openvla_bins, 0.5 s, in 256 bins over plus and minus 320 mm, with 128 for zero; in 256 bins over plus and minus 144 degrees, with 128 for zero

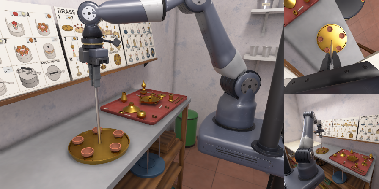R -163 -39 681, -1 95 31, 70 23 -68, 12. Base. Camera 427, 0 -95 -31

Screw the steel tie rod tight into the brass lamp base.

128 128 128 127 182 145 0 128 128 128
